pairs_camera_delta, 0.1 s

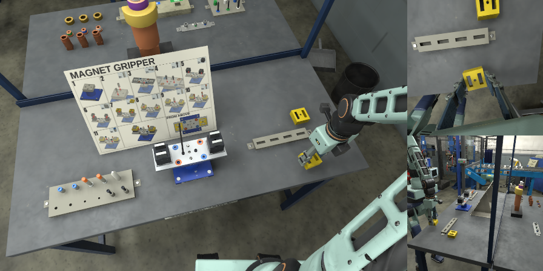R 349 70 822, 1 45 89, 93 -33 16, 50. Base. Camera 824, 0 -46 -89

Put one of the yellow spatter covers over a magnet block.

position x=-32 y=-20 z=-41 rotation rx=-0.2 ry=-2.7 rz=-4.7 grip=-7 | base forward=+0 left=+0 turn_left=+0.0
